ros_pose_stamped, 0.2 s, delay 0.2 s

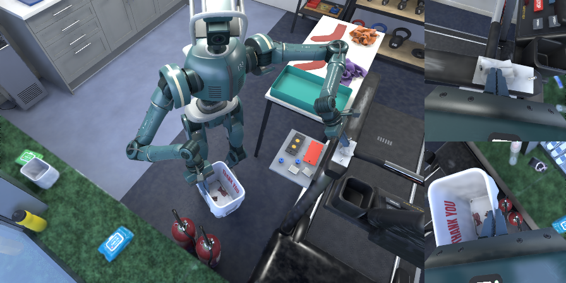R 436 -271 1025, 48 4 -88, 8 -100 0, 5. L 556 323 1117, 60 34 -72, 49 -87 -1, 2. Base. Camera 807 -414 1990, -50 24 -83, 46 89 -2
right_pose: {position: {x: 0.4362, y: -0.2714, z: 1.0250}, orientation: {x: -0.968, y: -0.039, z: -0.247, w: 0.009}}
right_gripper: {position: 0.0047}
left_pose: {position: {x: 0.5557, y: 0.3225, z: 1.1168}, orientation: {x: -0.897, y: -0.233, z: -0.362, w: 0.097}}
left_gripper: {position: 0.0017}
base: {forward: 0.0000, left: 0.0000, turn_left: 0.000}

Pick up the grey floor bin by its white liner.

right_pose: {position: {x: 0.4367, y: -0.2707, z: 1.0250}, orientation: {x: -0.968, y: -0.039, z: -0.247, w: 0.011}}
right_gripper: {position: 0.0044}
left_pose: {position: {x: 0.5735, y: 0.2895, z: 1.1108}, orientation: {x: -0.900, y: -0.233, z: -0.356, w: 0.098}}
left_gripper: {position: 0.0000}
base: {forward: 0.0001, left: -0.0001, turn_left: 0.000}
